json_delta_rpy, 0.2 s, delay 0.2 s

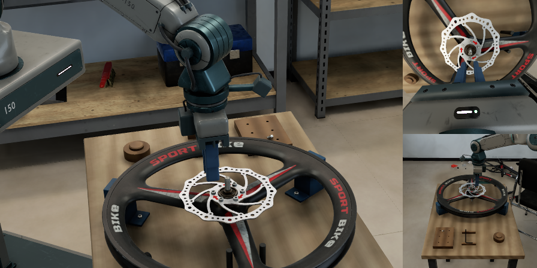R 696 -189 143, 1 1 -100, 56 -83 0, 17. Camera 1099 -1018 745, -39 77 -50, 90 42 -5

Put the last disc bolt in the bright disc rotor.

{"arm": {"position": {"x": -1.2, "y": 28.7, "z": 0.0}, "rotation": {"roll": 0.0, "pitch": -0.1, "yaw": -14.2}, "grip": 0.18}}
